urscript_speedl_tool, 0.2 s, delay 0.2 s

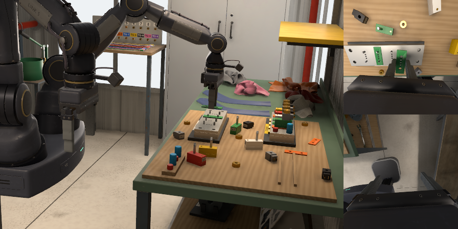R -192 358 1050, 0 100 0, -22 0 -98, 110. L 165 437 1711, 0 100 0, -31 0 -95, 25. Base. Camera 562, 1 27 96, 100 -4 0

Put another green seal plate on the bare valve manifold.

speedl(in_tool([0.000, 0.000, 0.000, 0.00, 0.00, 0.00]), a=5) # right
rq_move(0) # right
speedl(in_tool([-0.003, -0.033, 0.092, -0.01, -0.01, -0.08]), a=5) # left
rq_move(206) # left
set_base([0.000, 0.000, 0.00])
